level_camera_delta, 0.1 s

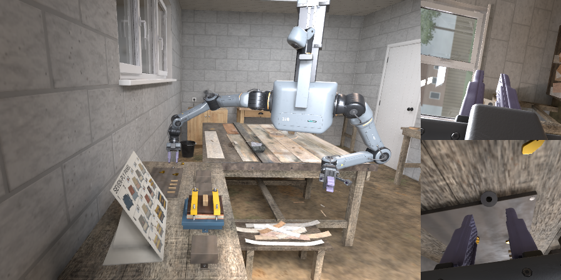R -237 545 1598, 1 88 -47, 100 0 2, 40. L 551 458 1042, -39 1 -92, 0 100 1, 20. Base. Camera 597, 1 24 97, 100 -3 0

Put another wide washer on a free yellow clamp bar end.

R501518499502499500500 L500500500 B500500500
